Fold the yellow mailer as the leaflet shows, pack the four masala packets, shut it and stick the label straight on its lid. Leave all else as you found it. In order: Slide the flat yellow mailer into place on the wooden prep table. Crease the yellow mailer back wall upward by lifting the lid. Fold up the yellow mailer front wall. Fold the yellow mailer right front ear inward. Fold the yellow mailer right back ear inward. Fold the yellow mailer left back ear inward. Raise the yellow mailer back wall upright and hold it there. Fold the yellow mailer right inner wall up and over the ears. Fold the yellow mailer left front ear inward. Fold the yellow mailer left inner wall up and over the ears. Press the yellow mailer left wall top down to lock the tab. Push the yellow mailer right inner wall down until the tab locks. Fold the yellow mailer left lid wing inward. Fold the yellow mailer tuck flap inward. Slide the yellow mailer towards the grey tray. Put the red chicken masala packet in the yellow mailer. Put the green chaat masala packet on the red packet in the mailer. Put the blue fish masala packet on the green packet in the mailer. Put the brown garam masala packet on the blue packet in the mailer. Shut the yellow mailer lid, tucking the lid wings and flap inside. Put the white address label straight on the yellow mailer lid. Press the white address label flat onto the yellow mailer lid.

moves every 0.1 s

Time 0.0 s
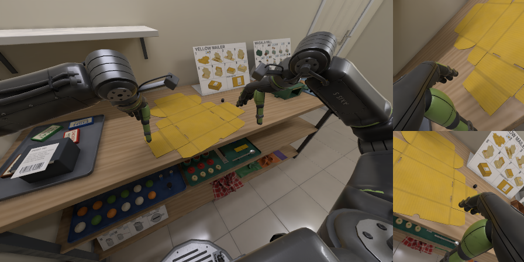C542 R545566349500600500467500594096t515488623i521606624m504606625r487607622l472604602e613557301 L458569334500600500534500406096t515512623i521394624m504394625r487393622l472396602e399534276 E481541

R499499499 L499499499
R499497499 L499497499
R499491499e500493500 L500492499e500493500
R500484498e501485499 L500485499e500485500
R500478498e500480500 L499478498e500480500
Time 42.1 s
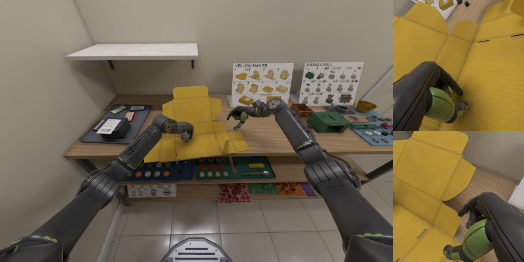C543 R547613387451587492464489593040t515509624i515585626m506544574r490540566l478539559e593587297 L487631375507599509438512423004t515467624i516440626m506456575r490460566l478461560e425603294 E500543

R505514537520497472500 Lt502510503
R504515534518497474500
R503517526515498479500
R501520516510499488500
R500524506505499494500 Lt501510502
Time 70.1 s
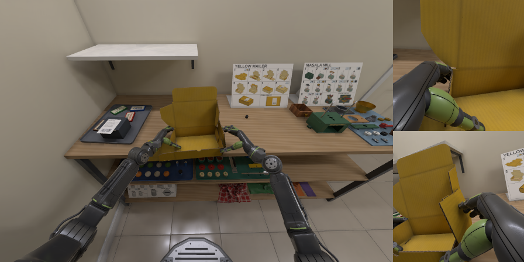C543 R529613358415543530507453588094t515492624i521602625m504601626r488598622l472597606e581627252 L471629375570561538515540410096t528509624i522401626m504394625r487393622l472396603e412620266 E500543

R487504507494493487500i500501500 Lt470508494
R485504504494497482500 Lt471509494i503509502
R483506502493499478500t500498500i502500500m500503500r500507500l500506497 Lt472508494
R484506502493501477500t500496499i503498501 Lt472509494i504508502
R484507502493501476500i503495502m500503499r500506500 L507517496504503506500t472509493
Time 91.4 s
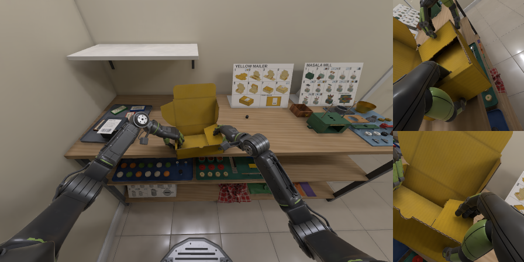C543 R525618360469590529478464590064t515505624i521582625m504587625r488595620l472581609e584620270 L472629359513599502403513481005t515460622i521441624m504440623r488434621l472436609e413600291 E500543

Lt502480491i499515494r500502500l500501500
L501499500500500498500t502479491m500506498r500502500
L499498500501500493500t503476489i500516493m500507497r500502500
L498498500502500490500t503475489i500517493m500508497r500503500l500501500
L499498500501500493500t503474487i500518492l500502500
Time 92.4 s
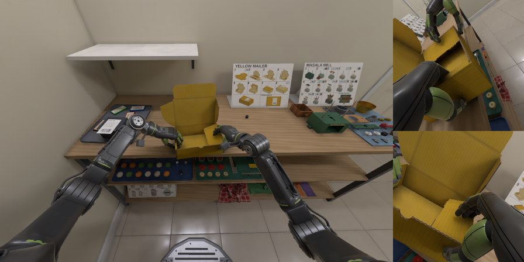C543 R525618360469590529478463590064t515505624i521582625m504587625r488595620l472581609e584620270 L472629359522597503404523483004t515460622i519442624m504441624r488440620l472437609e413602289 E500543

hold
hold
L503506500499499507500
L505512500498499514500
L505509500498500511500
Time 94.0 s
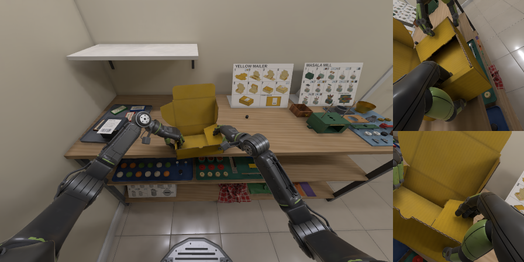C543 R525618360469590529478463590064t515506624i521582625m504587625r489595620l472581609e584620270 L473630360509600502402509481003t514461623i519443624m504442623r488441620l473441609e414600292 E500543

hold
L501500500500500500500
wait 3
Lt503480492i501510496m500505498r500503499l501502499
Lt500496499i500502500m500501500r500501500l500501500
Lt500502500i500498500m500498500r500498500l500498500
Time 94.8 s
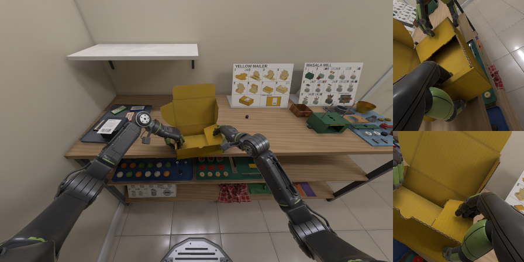C543 R525618360469590529478463590064t515506624i521582625m504587625r489595620l472581609e584620270 L473630360509600502402509481006t514463623i519443624m504442624r488441621l472440609e414600292 E500543

Lt500503500i499496500m500496500r500496500l500496500
Lt500503500i499496500m500496500r500496500
Ll501497500
Li500501500m500501500
Lt500504500i501500500m500500501r500499500l500496500
L500496500499500501500t501504501i502498501m500499501
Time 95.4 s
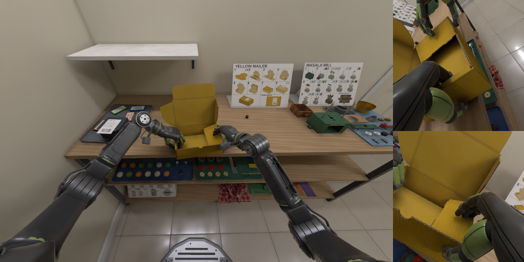C543 R525618360469590529478463590064t515506624i521582625m504587625r489595620l472581609e584620270 L473630360509600502402509481012t514466623i519439624m504438624r488437621l473436609e414600292 E500543

L502487500499501504500m500498501r500499500
L504478500499501506500t501502501m500498501
L503471500499500506500i501499500r500499501
L501469501499500504500
L498471501499500502500
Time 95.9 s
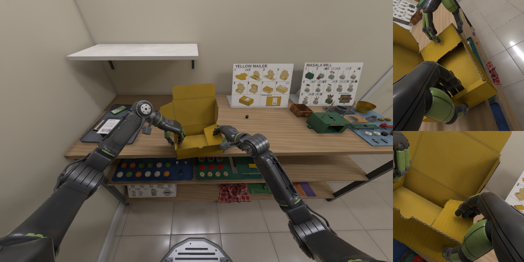C543 R525618360469590529478463590064t515506624i521582625m504587625r489595620l472581609e583620270 L473618360501600500402501482019t515471624i521437625m504436625r488435622l472433609e415593297 E500543

L495477502i500499500
L490485504
L489494505
L493502503
L498507501500500501500
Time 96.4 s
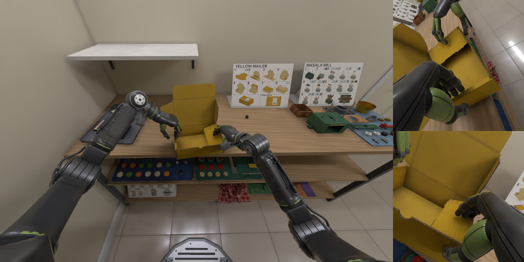C543 R525618360469590529478463590064t515506624i521582625m504587625r489595620l472581609e584620270 L469612361501600500402501481020t515471624i521436625m504436625r488435622l472433609e414590298 E500543

L501509500
L501509500
L500512500
L499514500m500497502
L499514500i500498501m500496502
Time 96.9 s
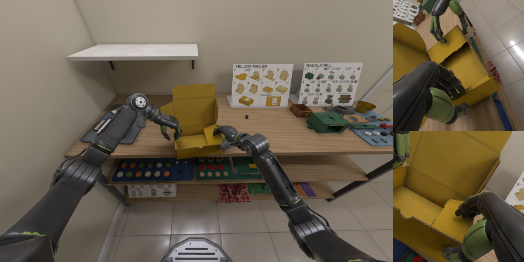C543 R525618360468590529478463590064t516506624i521582625m504587625r489596620l472581609e583620270 L469614362501600501402501482017t515471624i521438624m504439624r488435622l472433609e414591298 E500543

hold
Li500497502m500494503
Li500496502m500493503
Li500495502m500493504
Lm500492504
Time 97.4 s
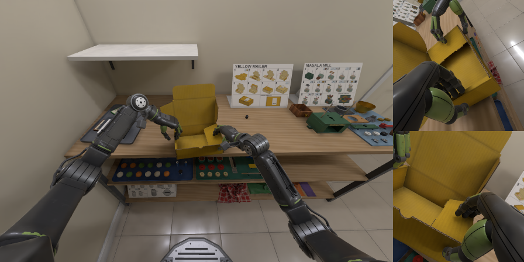C543 R525618360468590529478463590064t516506624i521582625m504587625r489596620l472581609e583620271 L469614362502600501402502481018t515471624i521438625m504438624r488435622l472433609e414591298 E500543

Lt500496500i500500501m500497503r500504500l500504500
L501504500498499502500t501493498i500502499m500498501
L504493501499497501500t502482494i500509497m500502500
L514487505500489498500t503473489i499515495m500506498
L523486508502480495500t502477490i499513496
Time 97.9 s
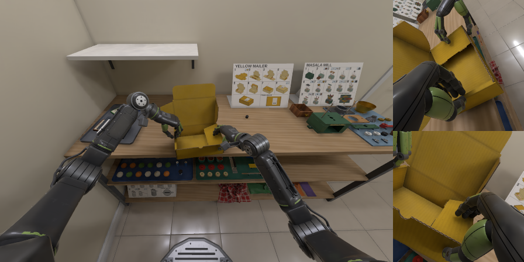C543 R525618360469590529478463590064t516505624i521582625m504586625r489595620l472581609e584620270 L471612362501600500403501477003t516458621i521443623m504439624r488439622l472437609e414591298 E500543

L529494509503475494500t501488495i500508498
L530501510503472494500t499515506i501496502m500497503
L530511511503470495500i501496502m500496503
L528521512502470496500t499514504i500496501
L526531513501470498500t500506501
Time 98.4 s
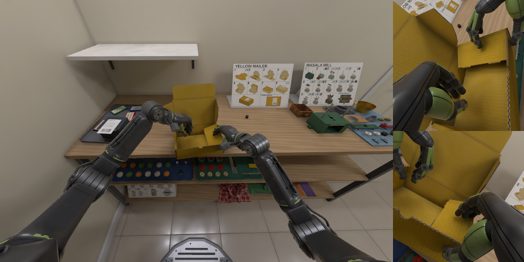C543 R525618360469590529478463590064t516505624i521582625m504586625r489595620l472581609e583620270 L486613368509599508426512434008t515464624i521441626m504440625r488439622l472437609e421599296 E500543

L524538512501471500500
L517536508500478500500
L509530503500486500500
L502525498500493500500
L499520495
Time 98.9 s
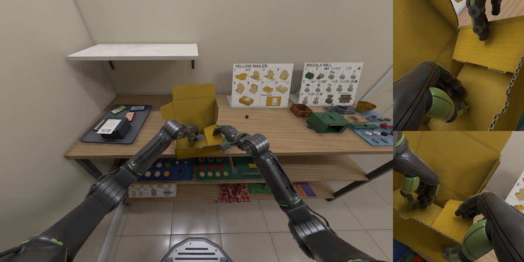C543 R524618360468590529478463590064t516505624i521582625m504586625r489595620l472581609e583620270 L495631371507599512458514410012t515467624i521440625m504440625r488439622l472437609e431608292 E500543

L497513496
L498512498499500501500
hold
Lt501506502
Rt499502500r499487501 Lt501507503
R502511502492501499500t499499501i500504501m500502501r499491502l500504499 Lt501508503
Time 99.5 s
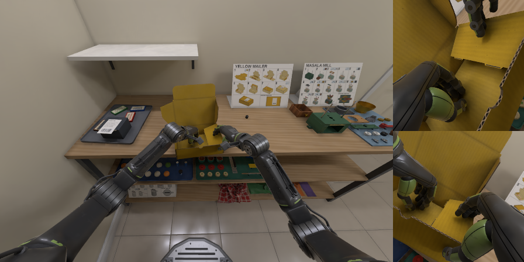C543 R525618360469590529478463590064t516506624i521582625m504587625r489596620l472581609e583620271 L495632371507599513458515410008t515463623i521440625m504440625r488439622l472437609e430609292 E500543

R501506504491501498500t499491501i500513502m500509501r499497502l500510498
R501502506491502498500t500486500i500520500m500515500r499506501l500519495 L499512500t501509503
R501500507491501499500t500486499i500514499m500514500 Lt501510503
R505500504495490500500i500509498m500509499r499507500
R509500499499477503500t500497499m500505500r499506500l500505498 Lt502510502
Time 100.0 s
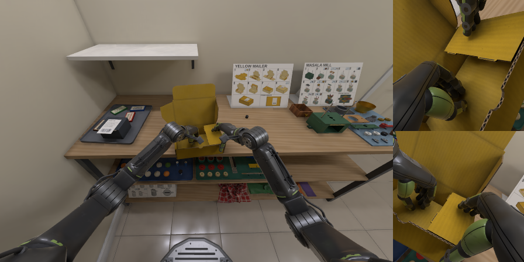C543 R525617361470593520473472592096t515490624i521602625m504603625r488602621l472600605e584617275 L495631371507599513458515410009t515464624i521440625m504440625r488439622l472437609e430608291 E500543

R513500496502470504500r499506500 Lt501511502
R513499495504468505500m500501500
R511500498505468504500r501500500e513486508 Lt502511502
R509500501507469502500m500499500r501498500e501489515 Lt502511502
R506501504510469501500m500498500
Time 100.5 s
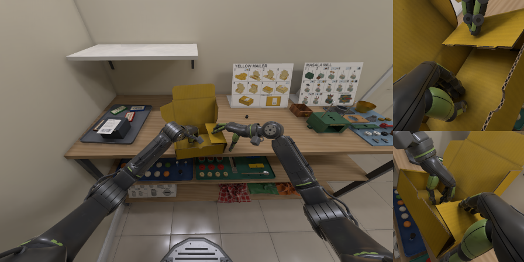C543 R530617359457590505430463561096t515489623i521604625m504607625r488606621l472602604e593609278 L495631371507599513458515410011t515465624i521440625m504440625r488439622l472437609e430608291 E500543

R504502507512469500500m500498500 Lt502511502
R501503510511469499500m500498500
R497503512510469500500m500498500 Lt502512502
R496502512508471500500
R495502511506475500500 Lt502512503
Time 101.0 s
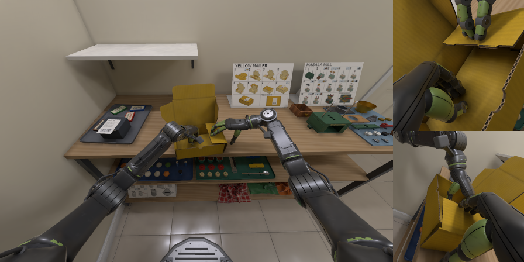C543 R531618364455589496411455506096t515489623i521604625m504604625r488605621l472602604e583598296 L495631371507599513458515410011t515466624i521440625m504440625r488439622l472437609e430608291 E500543

R496501509505479500500m501499501
R497500504503487500500
R499500501
hold
hold
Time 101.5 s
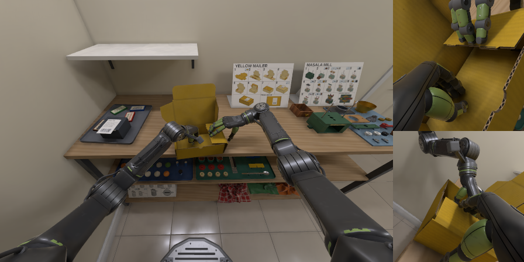C543 R530618366455589491412455485096t515489623i521604625m504604626r488605621l472602604e575588305 L495631371507599513458515410011t515466624i521440625m504440625r488439622l472437609e430608291 E500543

Rm499500500 Lt501513503
hold
R501500499
hold
hold
R500500499m501500500 Lt501513502
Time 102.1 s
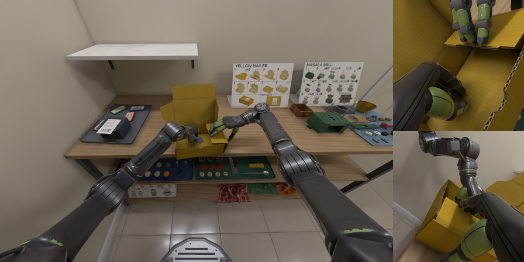C543 R530618366456589491412455486096t515489623i521604625m503604625r488605621l472602604e576588304 L495631371507599513458515410011t515466625i521440625m504440625r488439622l472437609e430608291 E500543

hold
Lt501514502
R498499500t500515501i500487501m500488500r500488500l500490505
R495498500 Lt501514502
R496498501t500513500i500488500m500488500r500488500l500489504
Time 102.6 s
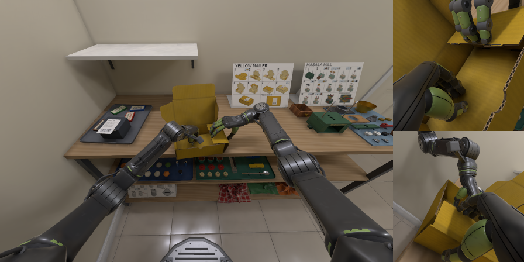C543 R529618366456589491412455486076t515503625i521593626m504594625r488594621l472592608e575589304 L495631371507599513458515410012t515466624i521440625m504440625r488439622l472437609e430608291 E500543

R500500501t500510500i500490500m500488500r500488500l500488502
R501501500500500501500t500513500i500489500m500488500r500488500l500488500 Lt501514502
R497501499499500504500t500514500i500489500m500496500r500488500l500492499
R494502499t500499500i500489500m500501500r500488500l500493499 Lt501514502
R490503498501500498500i500489500m500501499r500495500
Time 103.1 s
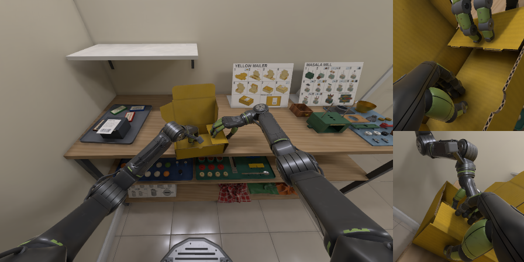C543 R528618366453588491413452486061t515509625i521581626m504589626r488577622l472576609e574588305 L495631371507599513458515410012t515467624i521440625m504440625r488439622l472437609e430608291 E500543

R489506498502499489500t500499500m500500499r500499500l500501500
R491510498503499479500t500511500i499501500m500497500r500505500l500507500
R493515498504500474500t500510500i499501500
R496518498504500475500
R500517499503500480500t500502500i500495500r499500500 Lt502514503
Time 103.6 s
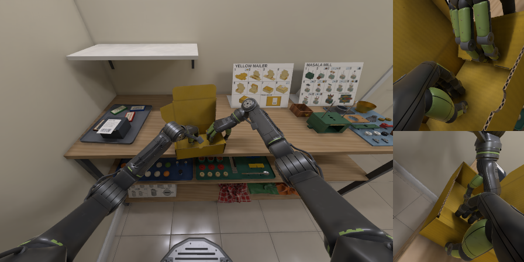C543 R527624366485599496403484483054t515515625i521580626m504587626r488580622l472582609e574589305 L495631371507599513458515410012t515466624i521440625m504440625r488439622l472437609e430608291 E500543

R501513500502500486500t500506499i500495499m500495499r500499500l500496500
R502510500502500491500i500495499
R501508500501500495500i500496500m500495500l500496500
R501505500t500504500i500496500m500496500r500499500l500497500
Ri500496500l500497500 Lt501513503
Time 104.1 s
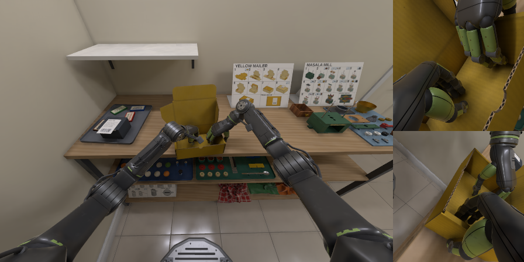C543 R528629366500600499401500483041t515521624i521575625m504580625r488579622l472577609e573589305 L495631371507599513458515410012t515466624i521440625m504440625r488439622l472437609e430608291 E500543

Rt500503500i500496500m500497500l500497500
Rt500503500i500495500m500497500r500499500l500497500 L500499500500500500500
Rt500504500l500497500
R500499499t500505499i500495499m500497500r500499500l500497500 L500501499
Rt500506499i500494499m500497500r500499500l500497500 Lt500504500
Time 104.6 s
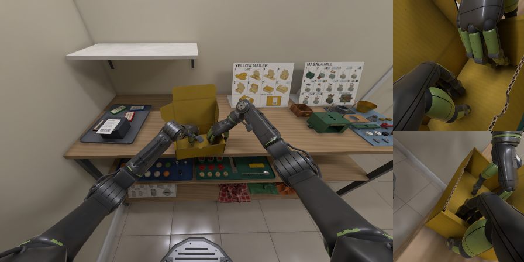C543 R528629365500600499401500483035t515524624i521572625m504576625r488578622l472572609e574589304 L495630371507599514458515410019t516474626i521440625m504440625r488439622l472437609e430608291 E500543

Rt500507499i500493499m500497500r500499500 Lt500503500
Rt501508498i500492499r500498500 Lt500501500
Rt501510498i500492499m500497500l500498500 Lt500500499
R498498500t501511498i500492499r500498500 L498506497t500499500
R496498500t501512497m500497499r500498500l500498500 L497513495t500497500
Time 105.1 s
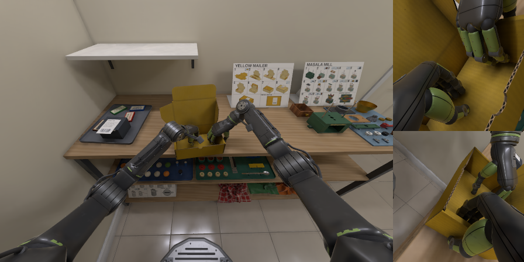C543 R528629365500600499401500483029t515526624i521568625m504572625r488576622l472570609e573589304 L495630371507599514458515410019t515473625i521440625m504440625r488439622l472437609e430608290 E500543

R496498500i499493499l500498500 L497515494t501496500
R496498501t501508498i499496499m500499500 Lt501497500
Rt501506499i500499500m500501501r500499500 Lt502499500
Rt501504500
Rt500503500i500501500
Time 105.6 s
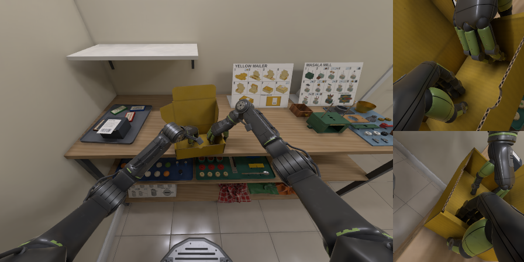C543 R527629366500600499401500483031t516523624i521567625m504571625r488574622l472568609e573589305 L495631370507599514458516410013t514468624i521440625m504440625r488439622l472437609e429609291 E500543

Rt500503500m500501500 Lt502500500
Rt500508499i500499500r500499500
R501500501t501521494i500493498m500497499r500498500 Lt502500501
R504501501t502530490i500488497m500494498r500497499 Lt502499501
R505500501500500502500r500497499
